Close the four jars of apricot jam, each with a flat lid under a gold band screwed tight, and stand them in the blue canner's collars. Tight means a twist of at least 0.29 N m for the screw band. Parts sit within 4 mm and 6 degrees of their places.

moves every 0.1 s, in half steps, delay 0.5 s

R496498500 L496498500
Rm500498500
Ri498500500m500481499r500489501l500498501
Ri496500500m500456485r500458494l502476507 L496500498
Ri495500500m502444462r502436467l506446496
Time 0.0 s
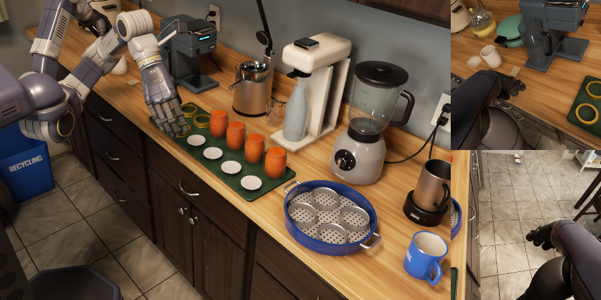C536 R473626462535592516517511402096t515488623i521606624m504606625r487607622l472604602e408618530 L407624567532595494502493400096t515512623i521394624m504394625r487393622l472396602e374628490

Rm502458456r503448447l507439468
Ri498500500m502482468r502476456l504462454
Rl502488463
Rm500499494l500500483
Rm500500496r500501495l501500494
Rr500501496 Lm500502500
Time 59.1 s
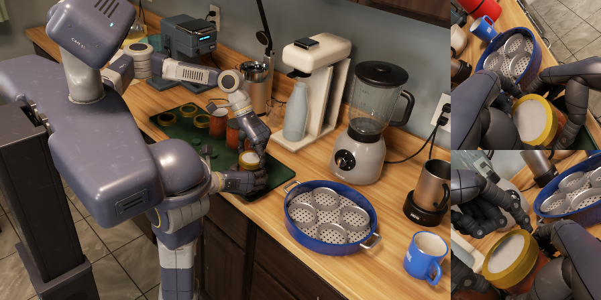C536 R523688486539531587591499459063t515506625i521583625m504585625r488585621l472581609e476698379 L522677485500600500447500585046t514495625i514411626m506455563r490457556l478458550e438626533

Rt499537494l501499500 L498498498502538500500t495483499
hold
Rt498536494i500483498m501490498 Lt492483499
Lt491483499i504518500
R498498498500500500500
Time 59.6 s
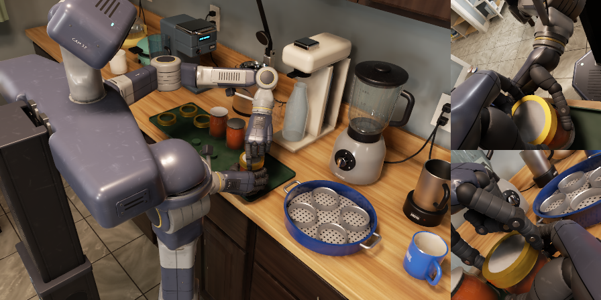C536 R523688485540531586591500459063t516506625i521583625m504585625r488585621l472581609e476698379 L522677484500600499530501595046t519495625i514413625m506455563r490457556l478458550e459628521

hold
Lt491483499
hold
hold
Rt498518499i500491500m500495500r500498500 Lt496492500i502510500
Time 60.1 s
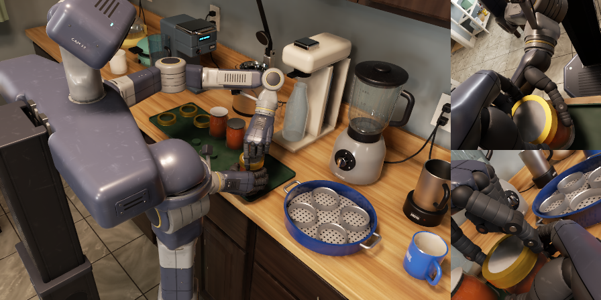C536 R523688485541531586590499457063t516506625i521583625m505585625r488585621l472581609e475698380 L522677484500600500536500593046t518494625i513412626m506455563r490457556l478458550e461627519

Rt501500500i500499500m500499500r500499500l501500500 Lt501500500i500501500
Rt500499500i500501500m500501500r500502500l500502500 Lt501502500i500499500
Rt500498500i500503500m500503500r500503500l500503500 Lt500503500i500497500
Rt500498500i500504500m500504500r500505500l500504500 Lt499503500i500496500
Rt500494500i500510500m500508500r500508500l500511499 Lt499508500i501492500m500501503r500501502l500501501
Rt499491500i500513500m500511500r500511500l500515496 Lt498507500i501494500m500501506r500503503l501502505
Rt499494500i500510500 Li501496500r500502506l500502504
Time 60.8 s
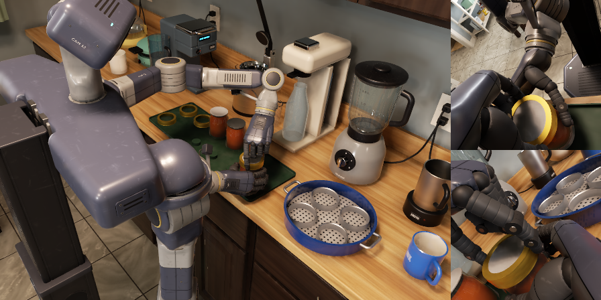C536 R524688485541531586590499457065t516504625i521583625m504585625r488585621l473581609e475698380 L522677485500600500536500593047t518496625i513411625m506455563r490457556l478458550e461627519

Lm500500506r500501504l501502506
Lt499500500m500500506l500501504
Lr500500502l501501504
Lm500500503r500500502l500500502
L498492498500494500500r500500502l500500502
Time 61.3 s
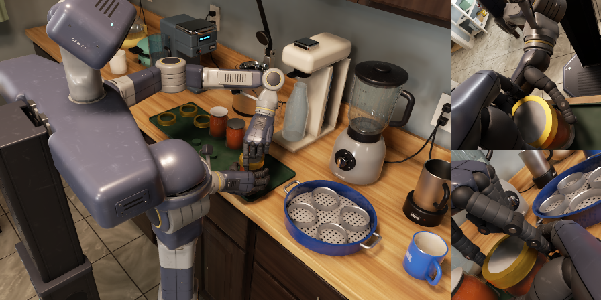C536 R523688485540531586591499458086t515495625i521596625m504596625r488597622l473595607e476698379 L522677484500600500536500593060t516504625i514403626m506457567r490459558l479460553e461627519

L498478498500484500500r500500502
L489468509500474500500r500500502
L475468529500468500500r500500502
R498498500496498502500 L462476546500464500500e434492546
R498494500490498505500 L453488557500462500500e422498548
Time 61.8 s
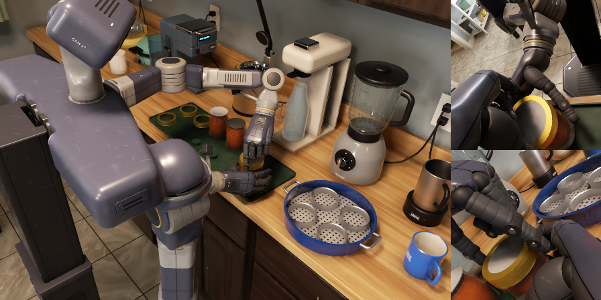C536 R523688485540531586591499458089t515495625i521599625m504598625r488599621l473596607e476698379 L522677484500600500536500593061t515505625i514402626m506457574r490460563l479461559e461627520

R498490498483498508500 L449494559500462500500e420504542
R498488498477498510500e473498535 L451496557500464500500e417502536
R498486498473500513500e464502548 L458498548500466500500e428500527
R498486498471498513500 L467498537500470500500e443504517
R500486498475498512500 L482496522500480500500e465498509
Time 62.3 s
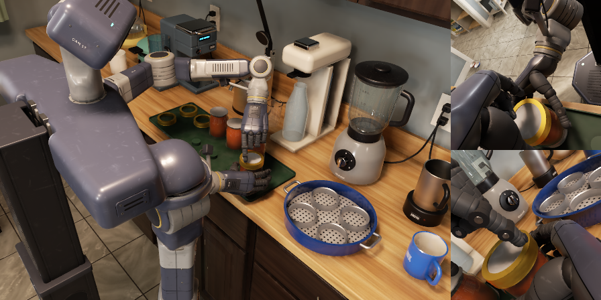C536 R523688485539533586591500459089t515495625i521599625m504598625r488599621l473596607e475698380 L517670492500600500508500600061t515505625i514402626m506457574r490460566l478461560e445625530

R500490496479500510500 L493498507e488498503
R500490496487500507500 Le500500500
R500494498494500503500
R500498498
hold
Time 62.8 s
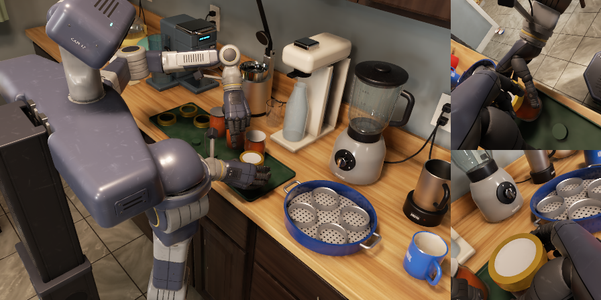C536 R523686485533557576592500460089t515495625i521599625m504598625r488599621l473596607e467697392 L506670506500600500477500597061t515505625i514402626m506457574r490460566l478461560e427626537

hold
hold
hold
L500500496
hold
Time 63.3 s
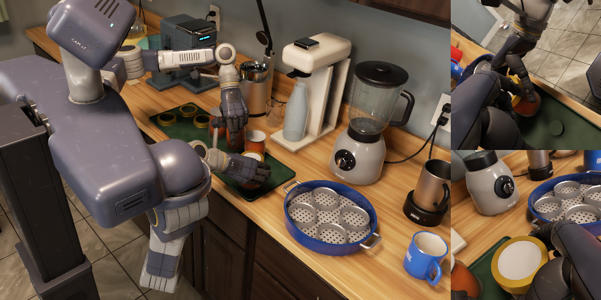C536 R523685485530564570592500460089t515495625i521599625m504598625r488599621l473596607e464696396 L505670506500600500475500597061t515505625i514402626m506457574r490460566l478461560e427626537

L500498496
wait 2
R500498496t500503500i500495500m500496500r499495500l499496502 L494500517500488500500
R500498496500502500500t500511500i500488500m500488500r499488500l499489503 L485502538500474500500
Rt500511500i500488500r500488500 L479502554500468500500
R498498498t500510500i500489500m500488500r500489500l500496501 L476502563500464500500e450496507
Rt500508500i500495500m500495500r500495500l500498500e500498500 L478502566500462500500
Rt500505500m500498500r500496500 L478502566502462500500
Rt501521499i500490500m500495499 L476502565502462500500
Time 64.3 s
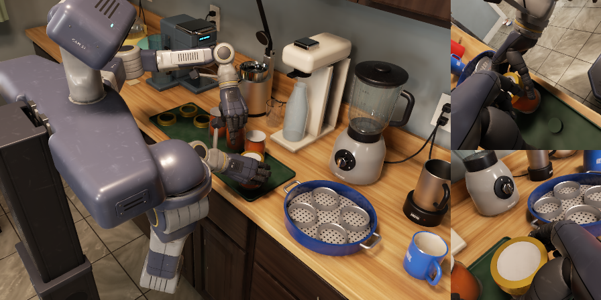C536 R523685485531564570592500460080t515499625i521593625m504594625r487594621l472591609e464696396 L504670510500600500466500594061t515505625i514402626m506457574r490460566l478461560e423626538

Rt503536494i499482498m500491498r501496500 L476502565500462500500
Rt503541492i499480498m500489498r500495500 L478502566500462500500
R502496498t503541491i499478497m500486498l500498500 L478502566502462500500
R502484496i499477497r500494500l500497500 L478502566502462500500e463492495
R502472496 L476500565500462500500
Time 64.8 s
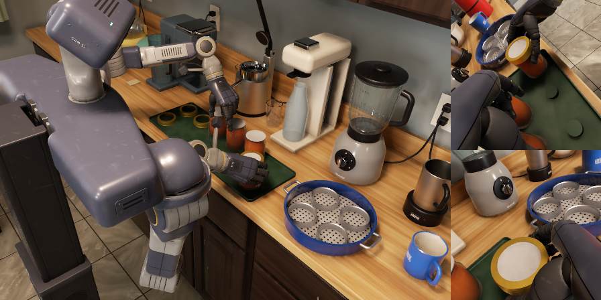C536 R523685485531564570591500460065t515506625i521585625m504587626r487585621l472584610e464695396 L498671529499600500435500576061t515505625i514402626m506457574r490460566l478461560e408626538

R503460494t502538492i500479497 L476500565500462500500
R513452491t502534494i500481498m501488498 L476502565502462500500
R542458482t501530496i500483499m501489499r501496500 L476502565502462500500e480496496
R570470471t501526497i499486499m501490499 L476502565500462500500e482494496
R589478465t501524497i499487499m501491499 L478504564502462500500e490494499
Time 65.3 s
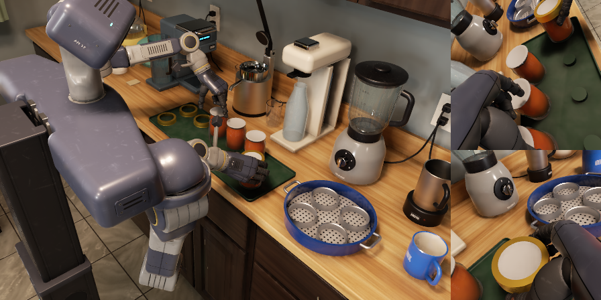C536 R523682485531564570591500460063t515508625i521584625m503587625r487584622l472581610e463695398 L491672548499600500412500548061t515505625i514402626m506457574r490460566l478461560e398625537

R597484463 L480510562502466500500e490498497
R599486461t502531495i499484498m500489498 L481534552502478500500
R597488461t503536494i499481498m500488498r501495499 L484562540500490500500
R597486463 L492578521500496500500
R595484463m501488498 L498580504e506540495
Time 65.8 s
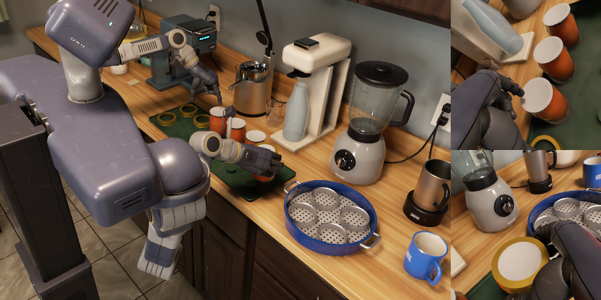C536 R537673480530565570592500460064t514507625i521584625m504587626r487584622l472581610e464693406 L485673567500600500401500512061t515505625i514402626m506457574r490460566l478461560e392625536

R591484463t503535494 L500564496e506528497
R581490466 L499540494
R554506475 L497518494
R527524485t503534495i500483498m501489498 L498504496
R507532493t503532495
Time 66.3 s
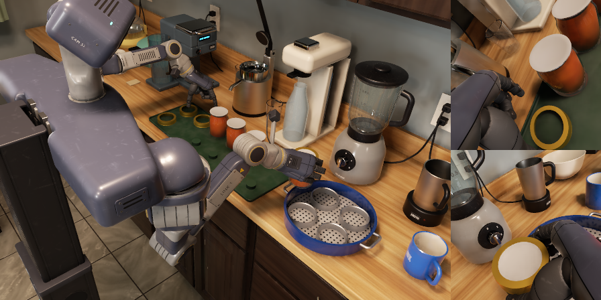C536 R565670471530565570592500460063t514507624i521584625m503587625r487584621l472581610e472689416 L482690577500600499400500501061t515505625i514402626m506457574r490460566l478461560e393633535

R500526498t503531496i500484499m501490499
R498514498t503530496i499485499r501496500
R498504498t502529496
Rt503533495i499483498m501489498
Rt503535494i499482498
